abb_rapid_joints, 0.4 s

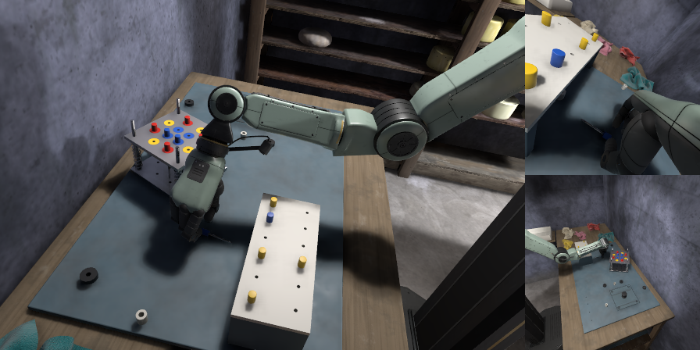R joints -7 34 63 34 -84 -69, 688 199 910, 0 0 -100, 23 97 0, 12, tips 22 35 129, 23 78 130, 8 52 89, -14 49 79. Torso joints 732. Base. Camera 547 664 1493, 5 -75 -66, -98 -17 12
MoveAbsJ [-7.2,34.2,63.4,34.4,-84.0,-68.7], vmax, fine, tool0;
g_MoveTo 11.6;
Set_thumb [21.8,34.5,128.7];
Set_index [23.4,78.4,130.2];
Set_middle [7.8,52.1,89.2];
Set_ring [-13.6,48.5,79.4];
Set_torso [732.4];
Set_base [0.0,0.0,0.0];

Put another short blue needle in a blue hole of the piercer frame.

MoveAbsJ [-7.3,34.3,60.0,34.6,-81.3,-70.6], vmax, fine, tool0;
g_MoveTo 11.8;
Set_thumb [21.9,34.3,128.8];
Set_index [23.4,78.4,130.1];
Set_middle [7.8,52.1,89.0];
Set_ring [-13.6,48.5,79.0];
